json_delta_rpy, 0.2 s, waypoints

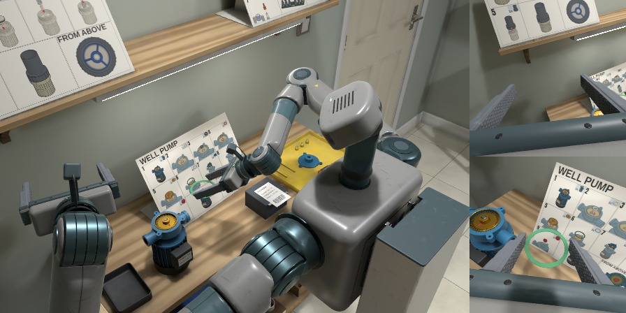R 545 38 1024, 71 35 -61, 44 -90 0, 86. L 411 480 1396, 92 -26 -28, -28 -96 -3, 128. Base. Camera -288 668 1939, 58 -54 -61, -68 -73 -1

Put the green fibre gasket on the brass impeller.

{"right": {"position": {"x": -7.4, "y": 69.7, "z": 12.0}, "rotation": {"roll": -0.1, "pitch": 0.1, "yaw": 10.0}, "grip": 0.64}, "left": {"position": {"x": 0.2, "y": 0.1, "z": 0.2}, "rotation": {"roll": 0.1, "pitch": -0.1, "yaw": 0.0}}, "base": {"forward": 0.0, "left": -0.1, "turn_left": 0.0}}
